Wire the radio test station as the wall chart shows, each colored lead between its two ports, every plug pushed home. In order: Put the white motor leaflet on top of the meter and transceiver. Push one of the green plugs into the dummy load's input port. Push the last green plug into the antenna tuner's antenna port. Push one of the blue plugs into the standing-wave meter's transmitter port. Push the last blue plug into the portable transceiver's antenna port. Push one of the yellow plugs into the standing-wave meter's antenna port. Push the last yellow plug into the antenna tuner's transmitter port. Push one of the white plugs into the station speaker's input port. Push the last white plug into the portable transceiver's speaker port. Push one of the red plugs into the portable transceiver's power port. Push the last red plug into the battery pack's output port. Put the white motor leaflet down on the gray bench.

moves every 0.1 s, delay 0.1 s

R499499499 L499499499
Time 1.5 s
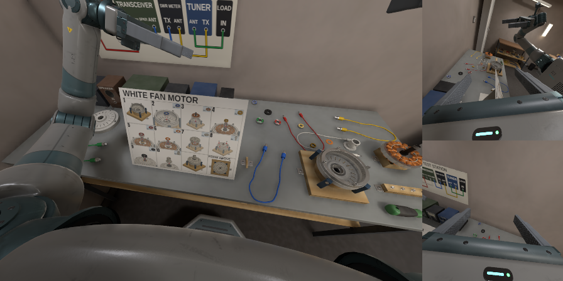C554 R587512329493536593599495509128e661534252 L482542355593530479493458410128e384588329

R499497499 L499497499
R499492499e500494501 L499492499e501493501
R500484499e500486501 L500484499e501485501
R500475498e500477501 L500475499e501477501
R499467498e499471503 L500467498e502470502
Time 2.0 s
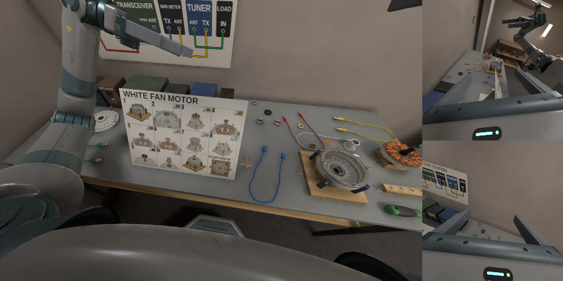C554 R587512329493536593599495509128e661533252 L482542355593530479494457410128e384586329

R499465498e499469504 L499466498e502468502
R499465499e499469504 L499465499e501468502
R499469499e500471502 L499469499e501470501
R499470499e500472501 L500471499e501471500
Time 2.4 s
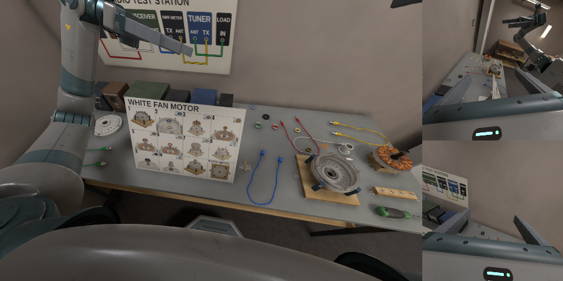C554 R587510329493536593599495509128e660532253 L482541355593531479494458410128e384585330

R500470499e500471501 L500470499e501471500
R500469498e500471500 L500469499e501470500
R500468498e500470501 L499468499e501469501
R499469498e500471501 L499469499e501470501
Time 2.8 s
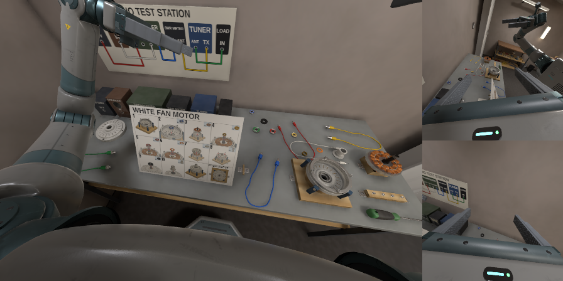C554 R587511329493536593599495509128e660532252 L482541355593531479494458410128e384586330

R499470499e500472501 L499471499e501472500
R499474499e501474499 L499474499e500474499
R499480499e501479497 L500480499e500480498
L500488498
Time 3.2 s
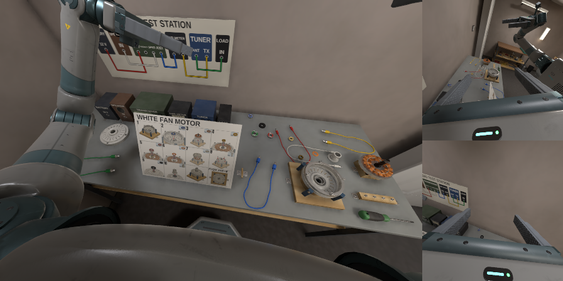C554 R587511328493536593599495509128e660533252 L482541355593531479494458410128e384586330

hold
hold
hold
hold
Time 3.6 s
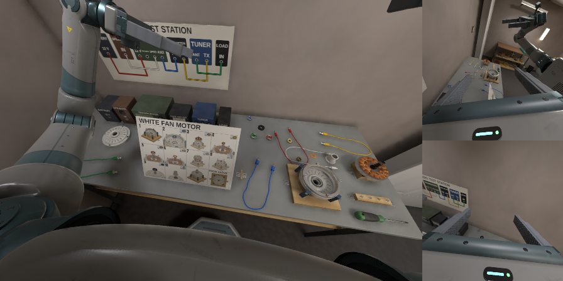C554 R587512329493536593599495509128e661534252 L482542355593531479494458410128e384587329

hold
hold
B498506500
L499499499 B494519500
B489532499
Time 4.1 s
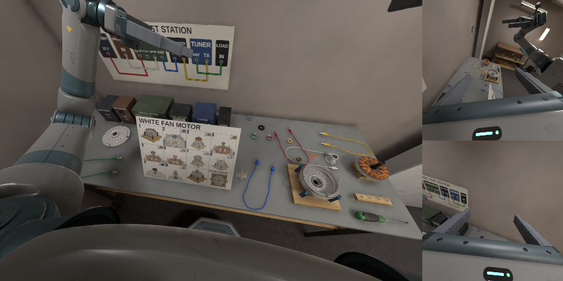C554 R587512328493536593599495509128e658534251 L482542354593531479494457410128e381587329

B486539499
B487535500
B492522500
B497511500
